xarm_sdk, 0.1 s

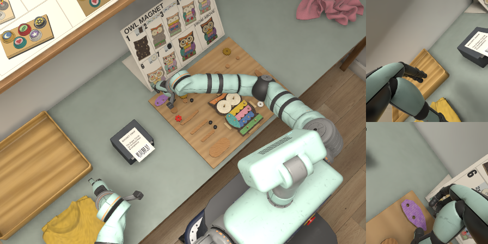R 603 -72 46, -11 -1 -99, 98 16 -11, 29, tips 13 10 91, 13 68 92, 6 37 62. L 401 335 230, -1 0 -100, -100 0 1, 81, tips 13 10 103, 18 -89 104, 3 -90 105. Base. Camera 76 344 1431, 27 -27 -93, -67 -74 2
right.set_servo_cartesian([603.1, -71.9, 45.7, -173.7, -0.2, 99.3])
right.set_gripper_position(310)
right.move_thumb(12.8, 10.4, 91.0)
right.move_index(13.1, 68.0, 91.9)
right.move_middle(5.7, 36.7, 61.7)
left.set_servo_cartesian([401.3, 335.3, 229.9, 179.6, -0.2, -89.9])
left.set_gripper_position(850)
left.move_thumb(12.7, 10.3, 103.3)
left.move_index(17.8, -89.0, 104.3)
left.move_middle(3.4, -89.5, 105.3)
base.move(0.0, 0.0, 0.0)

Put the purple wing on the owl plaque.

right.set_servo_cartesian([613.1, -65.8, 33.0, -175.1, 0.2, 96.9])
right.set_gripper_position(315)
right.move_thumb(12.8, 9.9, 90.9)
right.move_index(13.1, 68.1, 91.9)
right.move_middle(5.7, 36.7, 61.8)
left.set_servo_cartesian([401.2, 335.0, 230.0, 179.6, -0.2, -89.9])
base.move(0.0, 0.1, 0.0)
